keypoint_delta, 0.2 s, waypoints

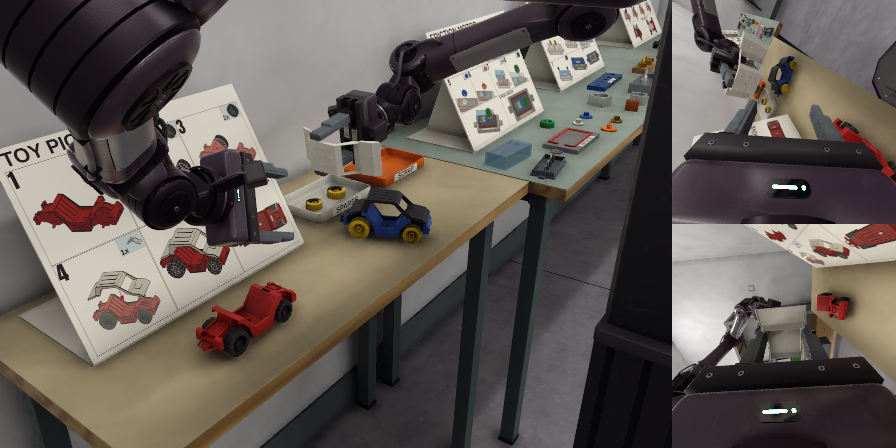R -27 337 922, -61 13 -78, 9 99 10, 49. L -81 361 785, 56 41 71, 10 82 -56, 76. Base. Camera 536, -1 45 90, 100 2 0

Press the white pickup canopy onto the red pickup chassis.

R475507467503486505493454491 L509515507504436558520404474 B500500500
